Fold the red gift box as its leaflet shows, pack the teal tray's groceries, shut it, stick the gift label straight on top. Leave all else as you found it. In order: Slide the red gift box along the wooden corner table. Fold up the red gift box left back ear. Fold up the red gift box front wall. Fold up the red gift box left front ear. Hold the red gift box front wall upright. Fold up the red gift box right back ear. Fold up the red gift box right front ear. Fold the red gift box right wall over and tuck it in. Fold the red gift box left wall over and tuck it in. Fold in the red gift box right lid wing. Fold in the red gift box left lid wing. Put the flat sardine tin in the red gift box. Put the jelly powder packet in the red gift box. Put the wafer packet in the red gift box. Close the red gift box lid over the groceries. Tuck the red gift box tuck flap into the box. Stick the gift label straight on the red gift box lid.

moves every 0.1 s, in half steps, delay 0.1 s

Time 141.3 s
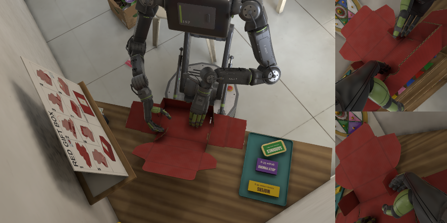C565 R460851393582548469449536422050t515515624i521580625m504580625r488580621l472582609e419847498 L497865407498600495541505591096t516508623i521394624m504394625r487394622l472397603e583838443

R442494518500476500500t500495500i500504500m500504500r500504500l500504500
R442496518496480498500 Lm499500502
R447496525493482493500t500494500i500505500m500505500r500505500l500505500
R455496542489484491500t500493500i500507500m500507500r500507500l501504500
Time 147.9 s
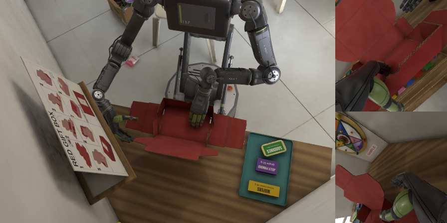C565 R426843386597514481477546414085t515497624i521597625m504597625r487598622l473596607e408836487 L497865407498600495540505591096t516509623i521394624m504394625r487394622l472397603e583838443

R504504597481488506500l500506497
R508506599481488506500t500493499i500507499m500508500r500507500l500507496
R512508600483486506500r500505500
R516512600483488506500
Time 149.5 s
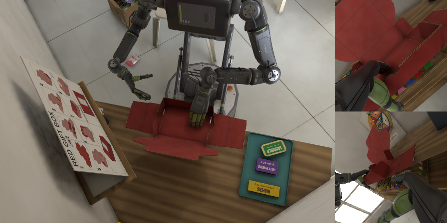C565 R441873450599511493492508401096t515488623i521606624m504606625r487607622l472604602e429849539 L497865408498600495540505591096t516508623i521394624m504393625r487394622l472397603e583838443

Lm500501501
R500502496
hold
R500500496500500500500
hold
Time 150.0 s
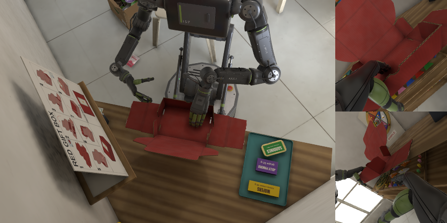C565 R441876449599511493492508401096t515488623i521606624m504606625r487607622l472604602e430849538 L497865408498600495540505591096t516508623i521394624m504393625r487394622l472397603e583838443

hold
hold
Lm500501502
hold
Lt501500500
Lm500502502
hold
hold
hold
R500500498
Lt499500500
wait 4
R499500492
R497504468
R496508443
R498506439 Lm500503501
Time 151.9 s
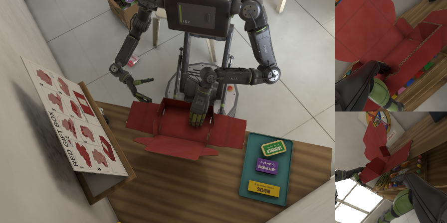C565 R440876445599511493492508401096t515488623i521606624m504606625r487607622l472604602e428851533 L497865408498600495540505591096t516508623i521394624m504393625r487394622l472397603e582838443

R499500454
R501482474
R503462488t500503501i500496501m500496500r500496500l500497502
R507448493500500504500t500511503i500495502m500496501
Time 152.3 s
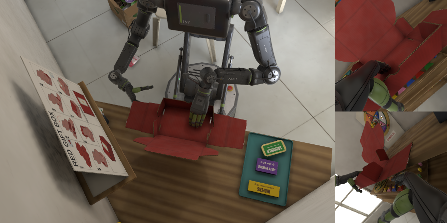C565 R440874437599511493492508401096t515488623i521606624m504606625r487607622l472604602e427851529 L497865407498600495540505591096t516508623i521394624m504394625r487394622l472397603e582838443

R507442487499500508500t500525504i500487503m500492501r500494500l500495503
R504440482494496515500t501540502i499480503m500487500r500495500
R500442480490492523500t501539499i500479503m500487500r500495500l500496502 Lm500502502
R498448480483488528500t502529496i500483501m500490500r500495500l500496502
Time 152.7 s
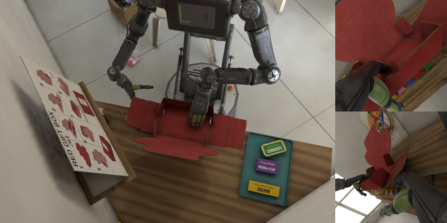C565 R441862435598520495494505400058t515519627i519589628m504595626r487599622l472599605e423849529 L497865407498600496540505591096t516508623i521394624m504394625r487394622l472397603e582838443

R498452482481486530500t502518494i501488499m500493500r500495500
R500450480479486528500t500501497i501496498m500496499r500496500l501497501
R506446479479486528500t499479501i501507498m500500499r500495500l501496502
R512444479477486528500t498465502i502513498m500502500r500495500l500495502
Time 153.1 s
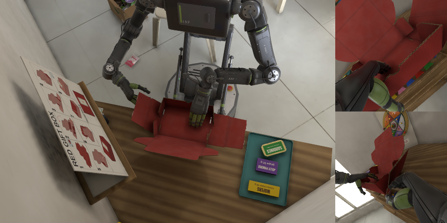C565 R440853431591540500504490401026t517539622i520574627m504586625r487594622l472595607e416847524 L497865407498600495540505591096t516508623i521394624m504393625r487394622l472397603e582838443

R518446482477486528500t499470501i502514498r500496500 Lm500502502
R524454480477486526500i502511499l500498501 Lm500502503
R528462481475486524500i501508499
R534470479475486524500
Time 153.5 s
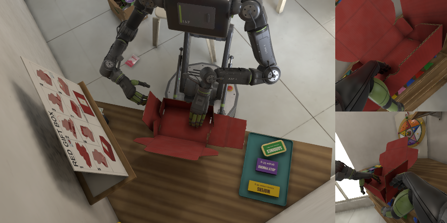C565 R444843427581558501518476405067t515506624i521589625m504588625r487589622l472591609e412845518 L497865407498600495540505591096t516508623i521394624m504394625r487394622l472397603e582838443

R541476476475486524500
R543484474474484521500
R543492474474482521500i500500501
R543502474476482520500 Lm500502501
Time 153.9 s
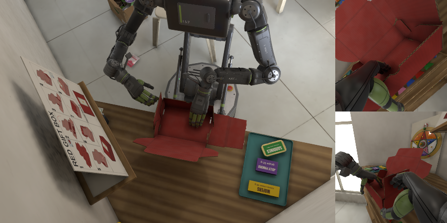C565 R452839423570571497535462414069t515505624i521591625m504588625r487589622l472591609e412845510 L497865407498600495540505591096t516508623i521394624m504394626r487394622l472397603e583838443

R541508474476480520500i500499501
R539512474476478520500
R535514476478476518500
R529516477480476520500 Lm501501501
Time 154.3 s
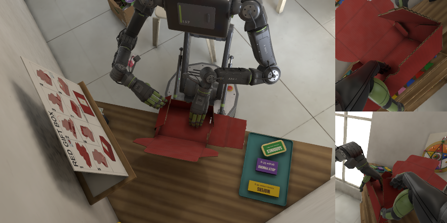C565 R459841418560580493554454429068t515505624i521588626m504588625r487589622l472591609e413845502 L497865407498600495540505591096t516508623i521394624m504394625r487394622l472397603e583838443

R522516480484476522500i501501499
R516518482487476525500i500499499
R512518483489476527500m500503500
R510520485491476529500m500504500
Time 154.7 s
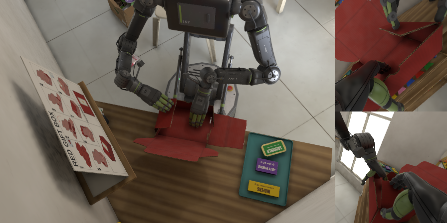C565 R463844414547588493573457447067t515505624i521589625m504586625r487589622l472591609e413842493 L497865407498600495540505591096t516508623i521394624m504393625r487394622l472397603e582838443

R508520485495478528500m500505501 Lm500502502
R505518488498488518500
R503510494501496508500m499505502
R502510498
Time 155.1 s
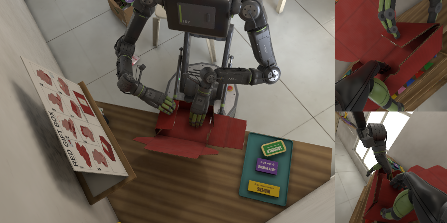C565 R464846412534594493585466459068t515505624i521589625m505587624r487589622l472591609e411839488 L498865407498600495540505591096t516509623i521394624m504392625r487394622l472397603e583838443

Rm499505502 Lm500504502
hold
hold
Rm499504502
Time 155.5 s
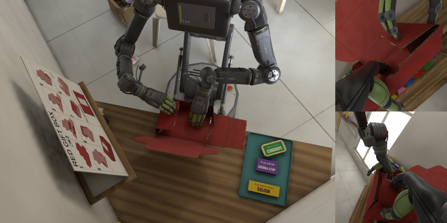C565 R464847412533594493585467459068t515505624i521588625m504588625r487589622l472591609e411839488 L497865407498600495540505591096t516509623i521394624m504392625r487394622l472397603e583838443

Lm500505502
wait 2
Rm499504501
hold
Lm501506502
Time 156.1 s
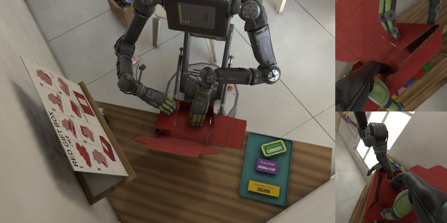C565 R464847412533594493585467459068t515505624i521589625m504589625r487589622l472591609e412839488 L497865407498600495540505591096t516509623i521394624m504392625r487394622l472397603e583838443

Rm499504501
hold
hold
Rm499503501
Lm500507502
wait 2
Rm500502501 Lm500507503
hold
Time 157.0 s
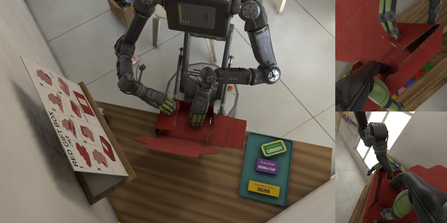C565 R464847412533594493585467459069t515505624i521588625m504590626r487589622l472591609e412839488 L497865407498600495540505591096t516509623i521394624m504393625r487394622l472397603e583838443

Rm500501501
hold
Lm501507502
Rm500501501
hold
Rm500500501
Lm500508502
Rm500500501
Rm500499500
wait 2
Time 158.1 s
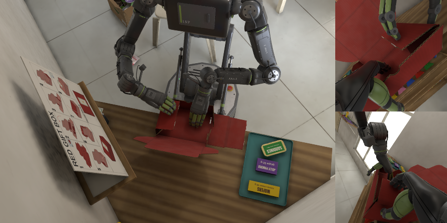C565 R464847412533594493585467459069t515505624i521589625m504589626r487589622l472591609e412839488 L497865407498600495540505591096t516509623i521394624m504393625r487394622l472397603e583838443

hold
R500506498
hold
hold
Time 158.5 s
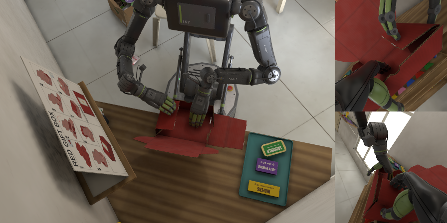C565 R464847412533594493585467459068t515505624i521588625m504589625r487589622l472591609e412839487 L497865407498600495541505591096t516509623i521394624m504393625r487394622l472397603e583838443

Lm501508502
hold
hold
hold
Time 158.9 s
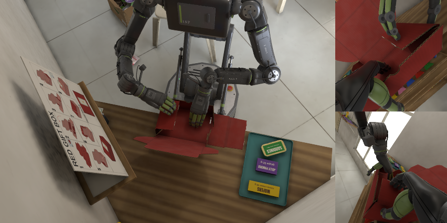C565 R464847412533594493585467459068t515505624i521588625m504589625r487589622l472591609e412839487 L497865407498600495540505591096t516509623i521394624m504393625r487394622l472397603e583838443

hold
Lm500509502
hold
hold
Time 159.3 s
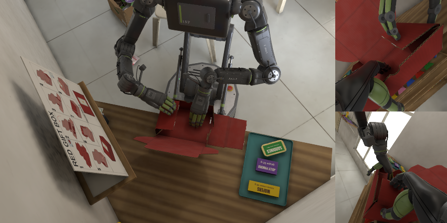C565 R464847412533594493585467459068t515505624i521588625m504589625r487589622l472591609e412839487 L497865407498600495540505591096t516509622i521394624m504393625r487394622l472397603e583838443

hold
hold
hold
L504518500
